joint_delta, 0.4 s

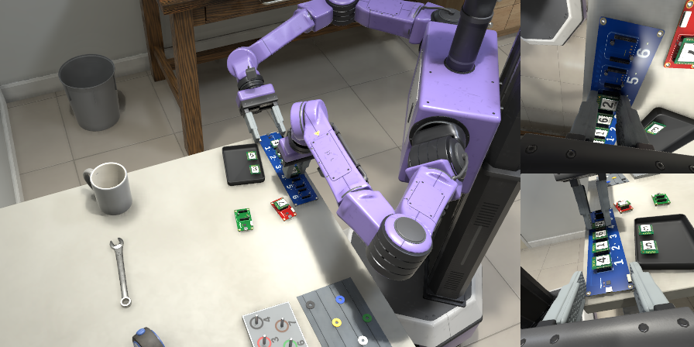R joints 91 17 78 72 140 81 -115, 461 106 18, -53 75 -40, 82 58 0, 59. L joints 144 77 49 138 -48 -90 30, 374 217 25, 14 -20 -97, 81 59 0, 27. Torso joints 544. Camera 241 1136 1033, 15 -65 -74, -97 -24 1

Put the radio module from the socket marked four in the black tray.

R500500500501500499501490 L503423500468549472525473
